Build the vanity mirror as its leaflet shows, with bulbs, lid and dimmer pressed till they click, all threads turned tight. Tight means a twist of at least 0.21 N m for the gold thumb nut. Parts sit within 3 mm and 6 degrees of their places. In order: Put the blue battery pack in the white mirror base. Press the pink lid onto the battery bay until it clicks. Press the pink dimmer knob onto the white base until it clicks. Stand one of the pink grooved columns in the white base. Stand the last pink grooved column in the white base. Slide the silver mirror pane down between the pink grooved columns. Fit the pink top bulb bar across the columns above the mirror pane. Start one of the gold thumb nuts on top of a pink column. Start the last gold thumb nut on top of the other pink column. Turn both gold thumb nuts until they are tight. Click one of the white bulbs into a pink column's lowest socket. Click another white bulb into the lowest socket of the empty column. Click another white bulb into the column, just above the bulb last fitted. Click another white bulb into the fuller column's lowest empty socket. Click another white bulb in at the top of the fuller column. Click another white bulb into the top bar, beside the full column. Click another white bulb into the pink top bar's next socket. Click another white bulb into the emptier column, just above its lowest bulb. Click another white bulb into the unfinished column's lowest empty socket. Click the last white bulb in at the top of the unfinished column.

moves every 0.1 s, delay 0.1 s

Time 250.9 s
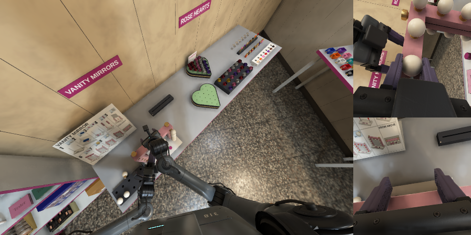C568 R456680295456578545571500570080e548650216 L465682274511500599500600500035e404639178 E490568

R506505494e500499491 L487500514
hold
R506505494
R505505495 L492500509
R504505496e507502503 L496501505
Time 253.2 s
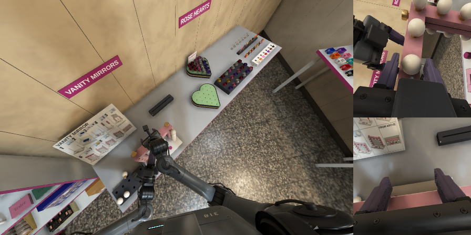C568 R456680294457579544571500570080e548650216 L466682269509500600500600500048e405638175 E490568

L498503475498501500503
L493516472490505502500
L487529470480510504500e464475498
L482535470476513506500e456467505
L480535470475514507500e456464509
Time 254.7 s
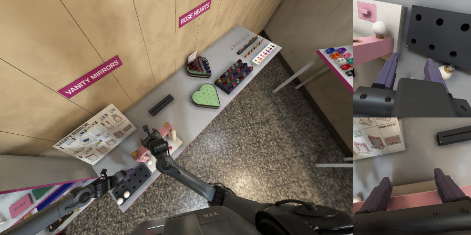C568 R456680294457579544571500570080e548650216 L416724239534593512428534440051e366597192 E490568

L470519495477518511500
L476518493477517510500
L483517491478515508500
L489515490480513506500
L496509494487508503500
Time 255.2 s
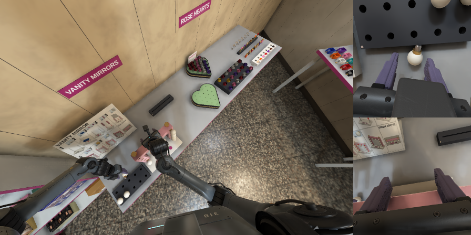C568 R456680294457579544571500570080e548650216 L404732235517593469411501455051e374610210 E490568

L501503498495503501500
hold
hold
hold
hold
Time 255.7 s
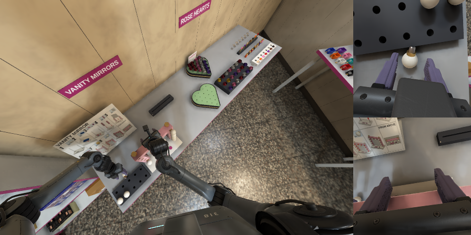C568 R456680294457579544571500570080e548650216 L404732234516593466410500456051e375612213 E490568

L503501500
hold
hold
hold
L501512499496500498496
L501524499493501497500
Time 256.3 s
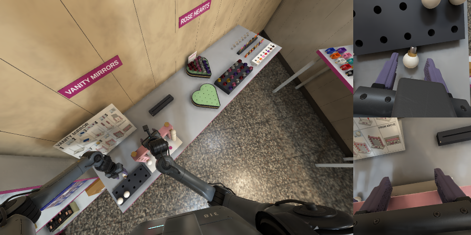C568 R456680294457579544571500570080e548650216 L405733235517592466410500456051e377614215 E490568

L502527500495501498500
L500524499
L500517498500500500500
L501508499500500500460
L500502499500500500460
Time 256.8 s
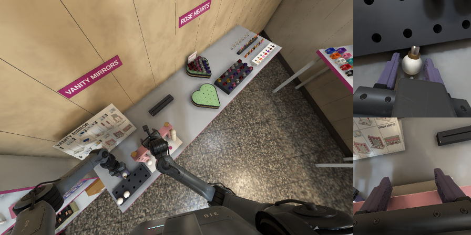C568 R456680294457579544571500570080e548650216 L405745235519590460410500457040e385622221 E490568

L501501499500500500464
hold
hold
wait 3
L501499498
L501487498
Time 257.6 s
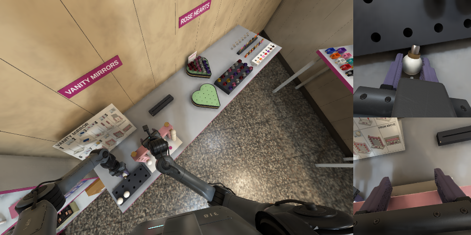C568 R456680294457579544571500570080e548650216 L405744235519590460410500457035e385622221 E490568

L502474499500497500500
L509465501501484500500
L519461501501469500500
L525463501499461499500
L530469503498459498500e482477471
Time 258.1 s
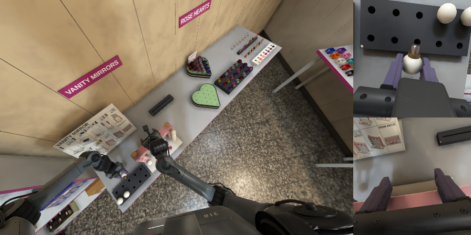C568 R456680294457579544571500570080e548650216 L412726235532590471433500425035e373610208 E490568

L533475503497459498500
L535479502495458497500
L536484502494458494500
L536489503493459493500
L535492503492460492500
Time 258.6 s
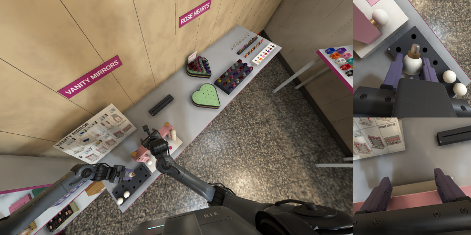C568 R456680294457579544571500570080e548650216 L432715238553585498513490401035e368603194 E490568

L535494504491460490500
L533497504490461488500
L531499505489462487500
L529500506489463485500
L527501507489464483500
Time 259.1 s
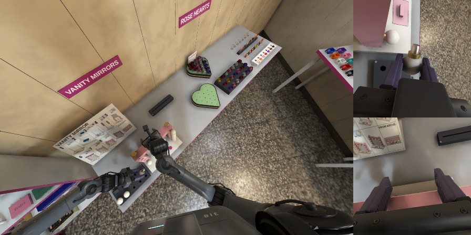C568 R456680294457579544571500570080e548650216 L447713241563574523565466432035e371606185 E490568

L523502507488465481500
L520503508487466479500
L516503509487468476500
L512503510488470475500
L508503512488472473500e519520487
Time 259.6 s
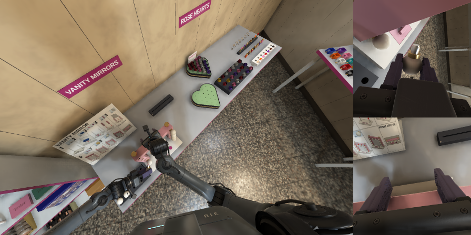C568 R456680294457579544571500570080e548650216 L458715247568552552563423495035e380616175 E490568

L504503513488474472500e521520488
L499502513489478472500
L496501511490482475500
L497501507494490485500
hold
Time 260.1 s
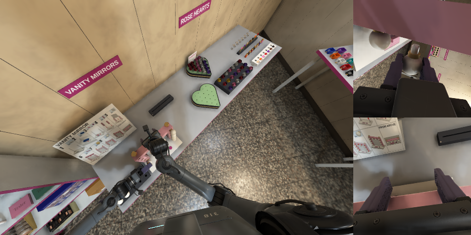C568 R456680294457579544571500570080e548650216 L457716253567535566525406524035e389625170 E490568

hold
L501500499500500500500
hold
L498500502500498500500
L494500505500496500500
L493500506500495500500
L494500506500495500500
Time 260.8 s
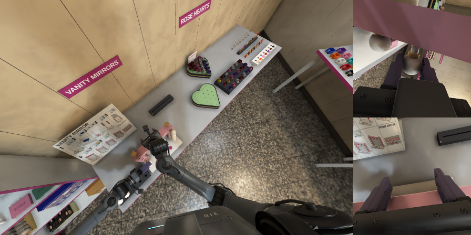C568 R456680294457579544571500570080e548650216 L455715255564534569524406525035e390625169 E490568

L496500504
hold
L501500499500499500500
hold
hold
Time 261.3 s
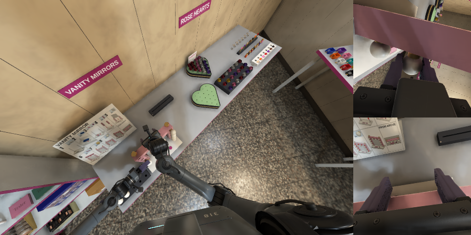C568 R456680294457579544571500570080e548650216 L453715256561535571523406526035e391625168 E490568

hold
hold
L496500504
L491500510
L489500511
R504505496 L489499512
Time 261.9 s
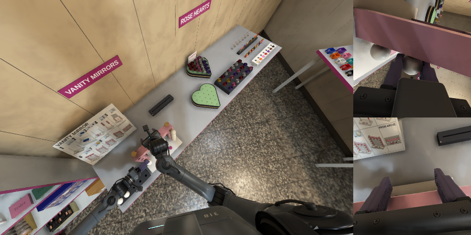C568 R456680295456578544571500570080e548649216 L452715257562534570522406526035e390625170 E490568

L488499512
R504505496 L489499511
L493499507
L497499503
R503505497 L500499500
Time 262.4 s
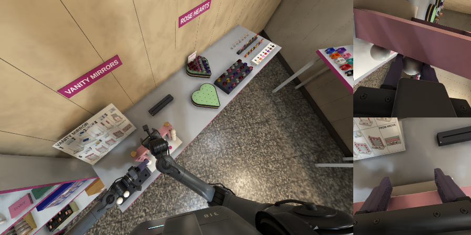C568 R456680294456578544571500570080e548650216 L452715257562534570522406526035e390625170 E490568

L503499498
L503499497
hold
hold
L503499497500500499513
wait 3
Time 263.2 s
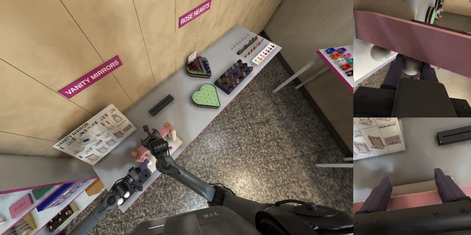C568 R456680294457579544571500570080e548650216 L452716257561535571523406526035e391626169 E490568

hold
hold
hold
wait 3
L498499495
L493495489
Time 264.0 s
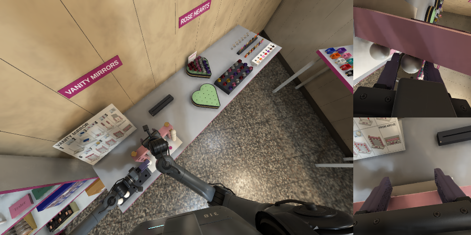C568 R456680294457579544571500570080e548650216 L452715257561534571522406526048e390625168 E490568

L488493484
L486493483
L484493476493500498503
L478494466482500495500
L473496459474500494500e469458502
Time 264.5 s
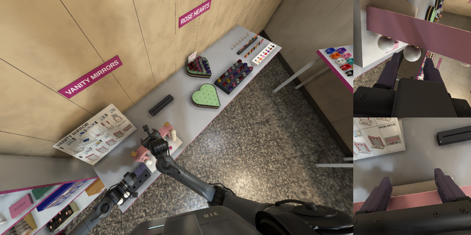C568 R456680294457579544571500570080e548650216 L444711246562539569520408534048e382613164 E490568

L471499456471499494500e470457507
L470501455471498495500e474460510
L470505454471498497500
L468509455470497498500
L468512455470496499500
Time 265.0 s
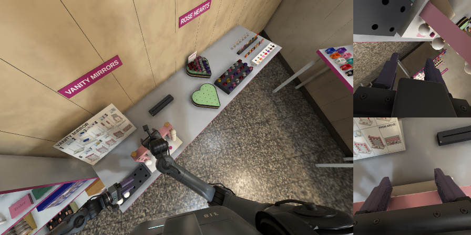C568 R456680294457579544571500570080e548650216 L425712220564566538511443581051e369593170 E490568

L469516456471496501500
L470521458471495502500
L472525461472494503500
L477527464474494504500
L485521475481496504500
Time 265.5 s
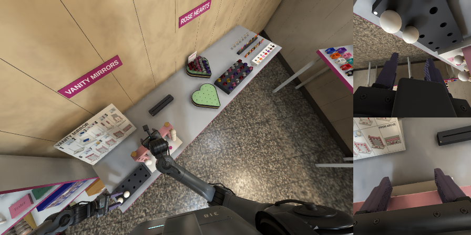C568 R456680294457579544571500570080e548650216 L410722200559580508503488599051e368594173 E490568

L494510489
L500503497498500500500
hold
hold
L501512500500500500496
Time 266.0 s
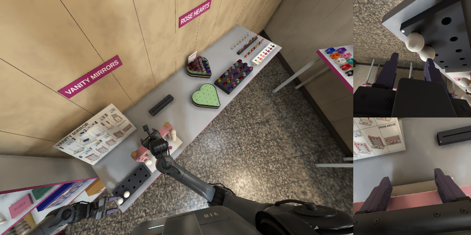C568 R456680294457579544571500570080e548650216 L407726195557582500500500600051e369596173 E490568

L501524500
L502528499
L501525499
L501516499
L501507499500501501460
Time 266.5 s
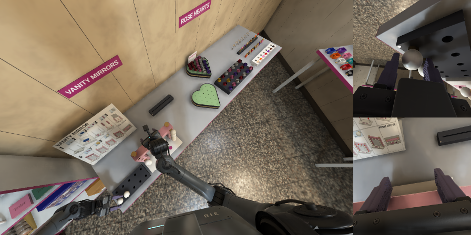C568 R456680294457579544571500570080e548650216 L407738196558582500500500600047e375609173 E490568

L501502498500500501460
L501501499500500500464
hold
hold
hold
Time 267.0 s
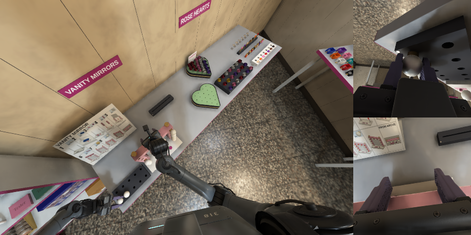C568 R456680294457579544571500570080e548650216 L407739196557582500501500600035e376609173 E490568

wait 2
L501498499
L501487499
L500476502502500501500
L495477520511498503500
L494482540521496505500
L504483548527494507500
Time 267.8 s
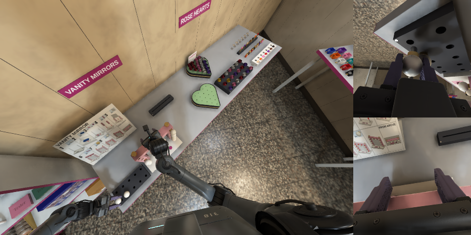C568 R456680294457579544571500570080e548650216 L406729205553583514498484599035e371598170 E490568

L517482546529492508500e502490484
L528481541529490509500
L534479537528489510500
L538479533526489510500
L541480530525489510500
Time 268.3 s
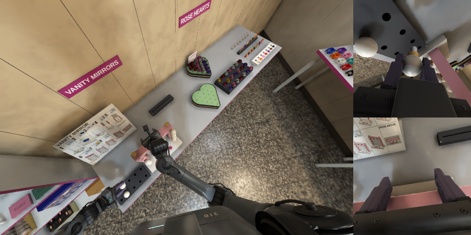C568 R456680294457579544571500570080e548650216 L418719225535573559491440580035e378600158 E490568

L543480526524489510500
L544480523523489510500
L544480524522489510500e558539478
L544481523522488510500e562539486
L543480523522488510500
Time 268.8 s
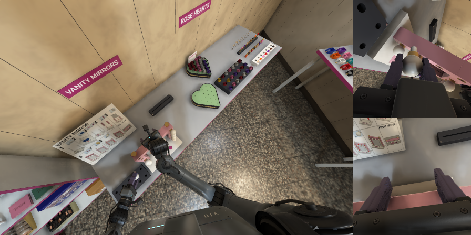C568 R456680294457579544571500570080e548650216 L443707241505540592493409540035e407620143 E490568

L539480524522488511500
L525481527522489511500
L512484526519490510500
L503491516511494506500
hold
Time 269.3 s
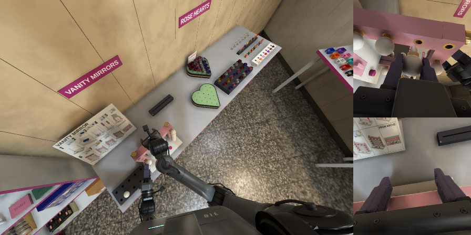C568 R456680294457579544571500570080e548650216 L455698254483505598506400506035e435635148 E490568

hold
hold
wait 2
L500500498
hold
hold
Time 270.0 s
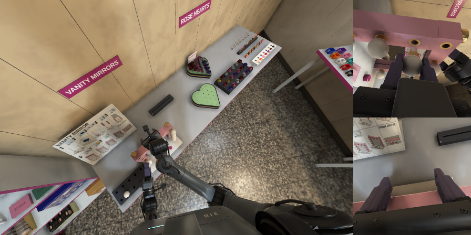C568 R456680294457579544571500570080e548650216 L454698254483505598506400506035e435635148 E490568

hold
L498501503
L495501506
L494500508
L494500507
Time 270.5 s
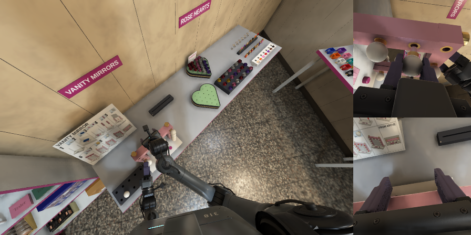C568 R456680294457579544571500570080e548650216 L452698257483505598506400506035e434636149 E490568

hold
L500501500
L501501499
hold
L500500500
R504504496 L494500505
L488500511
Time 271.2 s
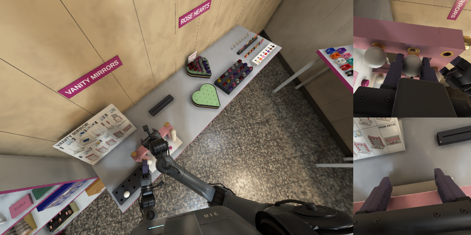C568 R456680294457579544571500570080e548650216 L451699258483505598506400506035e432636150 E490568

L488501512
R505504495 L485500514
L484500515
L485500514
R504505494 L490500508
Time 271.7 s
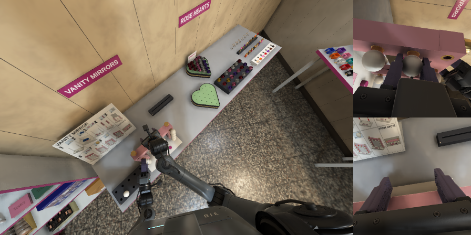C568 R456680295456578545572500569080e548649216 L450698260486505599505400506035e430636151 E490568

R504505495 L496500502
R503505495 L500500498
L503500495
L504500495
hold
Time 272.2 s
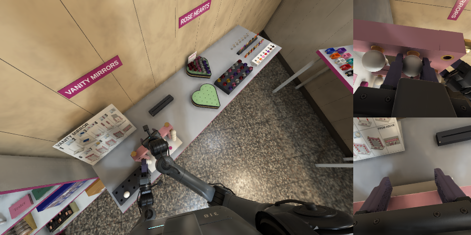C568 R456680295457578545572500569080e548650216 L450699259483505598506400506035e432636150 E490568

hold
L504500495500500500513
hold
hold
hold
hold
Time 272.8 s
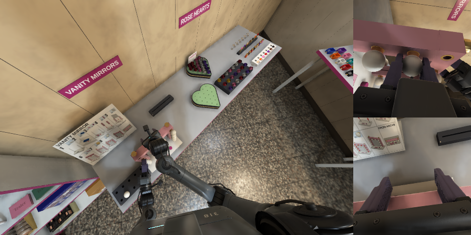C568 R456680295457578544572500569080e548650216 L450698259483505598506400506048e432636150 E490568

hold
hold
hold
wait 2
L501501494e498500500
L503500485e499497495
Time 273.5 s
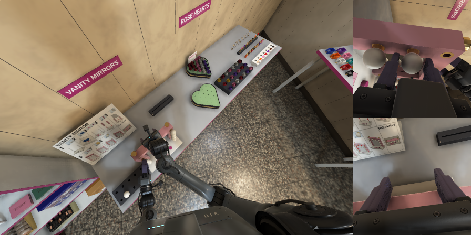C568 R456680295457578544572500569080e548650216 L451698258483505598506400506048e432636150 E490568

L504499478e501493490
L505499475e503492489
L504504477495503497503e490489488
L505511478486509492500
L501515479479513490500
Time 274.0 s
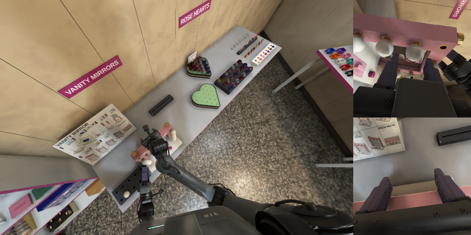C568 R456680295457578544572500569080e548650216 L453700246490516598501401516048e426629143 E490568

L496516479477515489500
L491516480476516489500
L485515480476516489500
L481515481475515490500
L477514480475515491500
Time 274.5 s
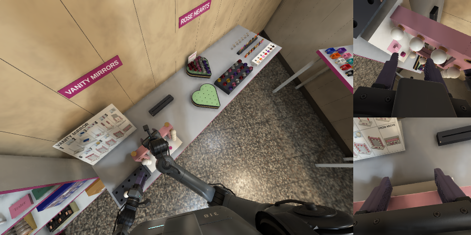C568 R456680295457578544572500570080e548650216 L446709236523556579494419559051e393612147 E490568

L475514480475515491500
L472515478475515492500
L470515477474515493500
L468515474474515494500
L468517471473515496500
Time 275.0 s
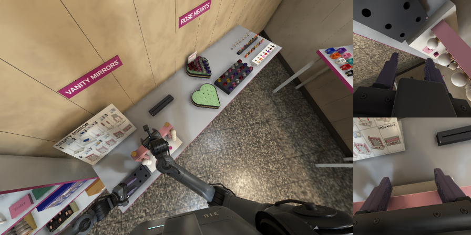C568 R456680295457578544572500570080e548650216 L430716224550579535506456590051e371596168 E490568

L470519466473514496500
L474520463474512497500
L481520460475511498500
L490516469482508499500
L498508485492504499500
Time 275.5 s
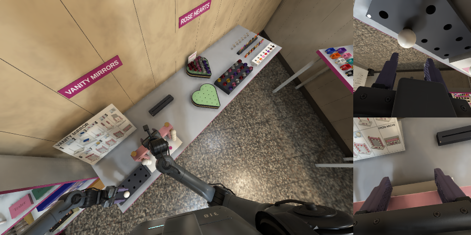C568 R456680295457578544572500569080e548650216 L416726205555583487525498597051e371604177 E490568

hold
hold
hold
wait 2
L502501499
hold
